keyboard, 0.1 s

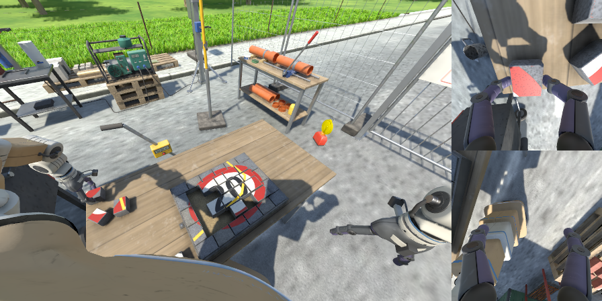R 381 478 91, 0 100 0, 88 0 -47, 126, tips 0 -74 146, 0 74 147. L -605 641 326, 0 100 0, 45 0 -89, 48, tips 0 33 146, 0 -32 147. Base. Camera 1485, 0 73 68, 100 0 0

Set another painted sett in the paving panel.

L> r11 x15
